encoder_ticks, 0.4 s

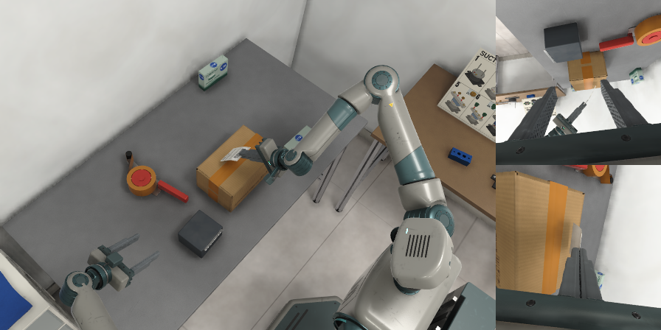R joints 114 34 -125 126 -140 68 19, 678 -163 240, 76 0 -65, 65 0 76, 0. L joints 86 54 -90 68 147 -76 94, 685 301 249, 0 -85 -53, 100 0 0, 74. Torso joints 713. Base. Camera 222 552 1574, 27 -44 -86, -77 -63 8
3349,2439,630,3482,460,2827,2259,0,3031,2665,1027,2824,3716,1179,3123,74,713,0,0,2048

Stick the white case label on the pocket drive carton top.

3338,2501,637,3460,454,2795,2194,0,3031,2665,1027,2822,3716,1178,3123,74,713,0,0,2048
